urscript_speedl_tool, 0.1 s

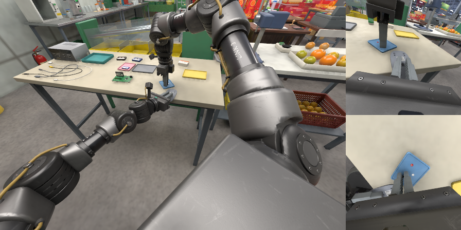R -40 388 635, -1 100 0, 35 0 94, 6. L -20 388 533, 53 19 82, 84 0 -54, 12. Camera 404, 0 71 70, 100 0 0

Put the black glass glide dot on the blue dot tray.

speedl(in_tool([0.000, 0.000, 0.000, 0.00, 0.00, 0.00]), a=5) # right
rq_move(228) # right
speedl(in_tool([0.000, 0.000, 0.000, 0.00, 0.00, 0.00]), a=5) # left
rq_move(228) # left
